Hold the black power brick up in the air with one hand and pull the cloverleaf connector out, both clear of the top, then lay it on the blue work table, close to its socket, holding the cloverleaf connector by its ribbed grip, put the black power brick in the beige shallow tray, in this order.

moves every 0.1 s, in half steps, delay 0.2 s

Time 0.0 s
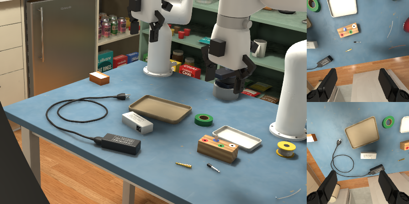C524 R504606622500600500565500424089e522533727 L557610534500600500565500424089e661560553

hold
R500500500500504500500 L499500501500494500500
R499502499500510500500 L496502502500486500500
R497504494500522500500 L492504503500470500500
R495508493501534499500 L489506503501452501500
R494508489500550497500 L483508506500430503500
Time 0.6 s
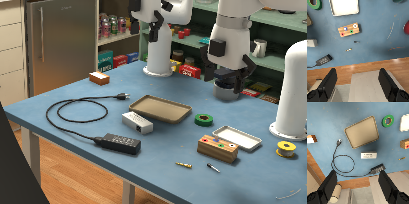C524 R504606622500600500562500421089e522533727 L557610535500600500570500429089e661559554

R489510488500566497500 L478512510502410504500e484466529
R488512484501576496500 L471514511503394503500e478460534
R488518481503582497500 L467518513504386504500e471458538
R485522478504584496500 L460520518504384504500e464454543
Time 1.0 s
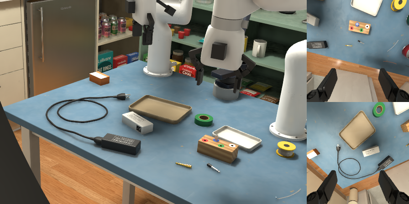C524 R503608619502600500529500404089e522533724 L553612536499600500596501472089e658554559

R483522474503584494500 L457524518506382505500e458456546
R480524471503586494500 L451526518507380504500e451458548
R479526470505586494500 L447528520509382505500
R477528469507586495500 L444530523510382504500
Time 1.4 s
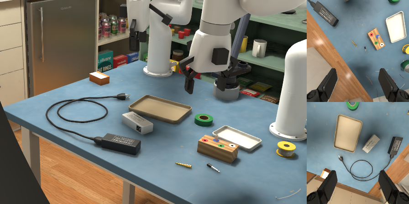C524 R500612615505600501473502404089e520533718 L545616539496600501587503549089e651545567

R477530469508586494500 L444530523512380505500
R479526467508584494500 L446532521512380505500e433474556
R477526469508584494500 L447534520513382504500e431480559
R476528470510586495500 L447536522514382502500e423484568
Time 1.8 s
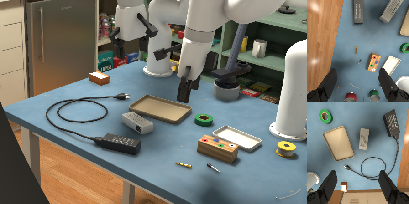C524 R496618609510600501424508435089e517535710 L534621543492600503524499597089e638537578

R479528470510584495500 L446534524516382503500
R480528468511584494500 L446534521517382502500
R479528467513584495500 L447536520517382502500
R477528469515584495500 L447538520518384500500
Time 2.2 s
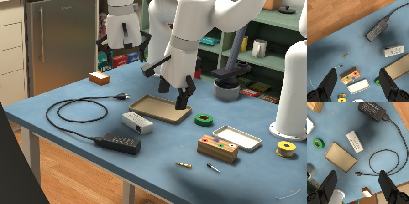C524 R491623602514599501402514488089e514537702 L524628547488599505446489584089e623534591

R480526468515584495500 L453542517520382502500
R476526470515584495500 L453544519523382502500e428534556
R480526471515584495460 L457544518524384500479
R482526470517584496460 L460542515525384499500
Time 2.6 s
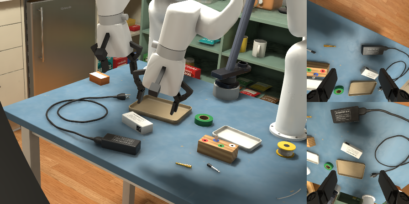C524 R487628596519598502412516545089e511541693 L515636551483598506403482518089e604537608

R483524474517582496460 L467542516524386497500
R485520475517576496460 L472538513524394497500
R485518478515568498464 L478538510521406498500e463532529
R486516482513556498500 L485532505518422498500e469528523
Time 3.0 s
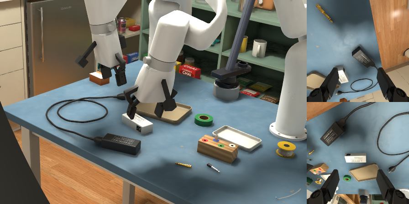C524 R483633591523597502450510586078e509546686 L507644554479598507420487442080e592544617

R489514485510544498500 L487528505515438498500e477522517
R492510488508532497500 L492522503511454499500e483516509
R494508489507520498500 L496522502507470501500
R495506493504510498500 L496514502504486501500
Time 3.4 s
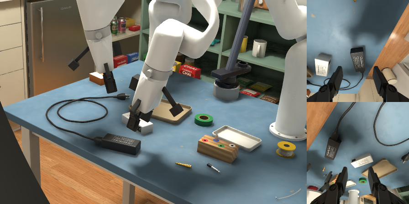C524 R481636587525597502485502599046e508550681 L504650555477597508459498409068e586550621

R497504494 L499510501
L497504500
hold
hold
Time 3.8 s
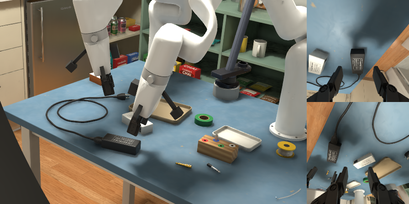C524 R480637586526597503492500600046e507552679 L503653555476597508468500405068e584552622

hold
hold
L500512500
L499526501
L496548504
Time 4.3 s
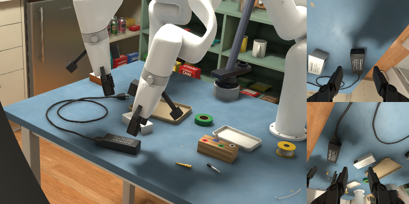C524 R480637586526597502492500600046e507552679 L503653555476597508467500405068e584552622

L492558506501500501500
L494560503
L496550502499500501460
L496534502499500501460
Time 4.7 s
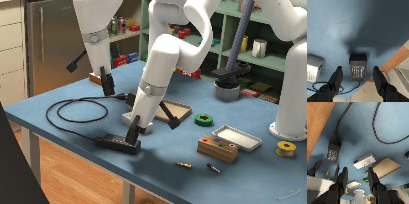C524 R480637586526597502492500600046e508552679 L502662556476597509467501406068e580555621

L496524502500500500460
hold
L499504501500500500460
L499500501500500500460
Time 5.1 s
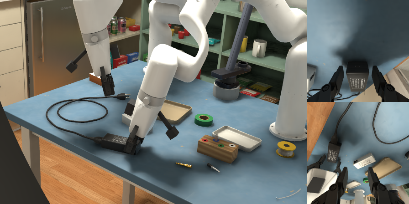C524 R480637586526597502492500600046e508552679 L502669556476597509467500405061e576559620

L500500500500500500460
L500500500500500500490
L500500500500500500490
L500500500500500500490
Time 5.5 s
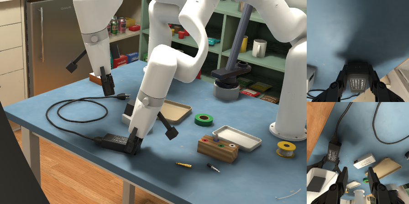C524 R480637586526597502492500600046e508552679 L501669556476597509467500405045e576559620

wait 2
L500494500
L501486501e506496508
R504502501 L502470504
R508502500 L503454508
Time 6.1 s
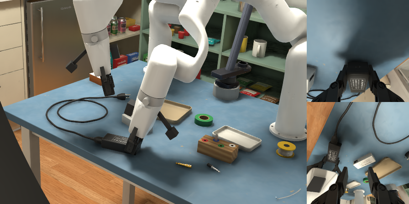C524 R480637586526597502492500600046e508552679 L502669556476597509467500405044e576559620

R513504501 L511438518500494503500
R513504501 L520434534500488500500
R511504502 L527440554500482500500
R513504501 L536452568500476500500e577462543
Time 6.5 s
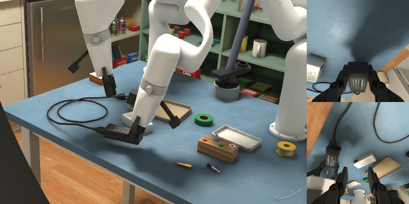C524 R482638586526597502492500600046e508552679 L503660559475596508470500405044e581555622

R516504501 L543466577501472501500e582470547
R514506502 L545476581501472501500
R513504501499502501500 L545484581501472499500
R511504499 L544488580501474499500
